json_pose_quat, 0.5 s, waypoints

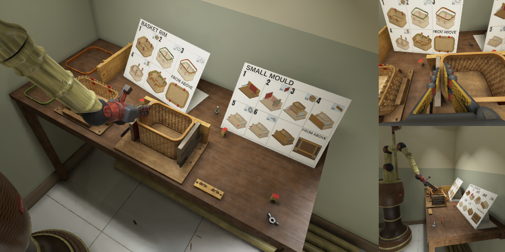R 686 154 133, 65 44 -62, 56 -83 -1, 8. Base. Camera 474 -556 869, 34 57 -75, 89 -45 6
{"arm": {"position": [0.686, 0.154, 0.133], "rotation": [0.130, -0.861, -0.260, -0.417], "gripper": 0.008}, "base": [0.000, 0.000, 0.000]}

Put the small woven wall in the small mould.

{"arm": {"position": [0.687, 0.155, 0.131], "gripper": 0.025}}
